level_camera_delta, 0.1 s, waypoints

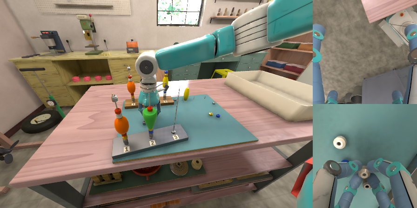R -27 297 343, 1 100 0, -13 0 -99, 14, tips 0 -14 123, 13 0 123, 0 13 123, -14 0 123. L -429 -63 117, 0 100 0, 85 0 53, 126, tips 0 73 123, 73 0 123, 0 -73 123, -73 0 123. Base. Head -32 34. Camera 340, 0 57 82, 100 0 0

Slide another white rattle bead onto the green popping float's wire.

R500420480500521500497t500501500i498500499m500498499r501500499 L500500499500500500500 B499500499 E504499
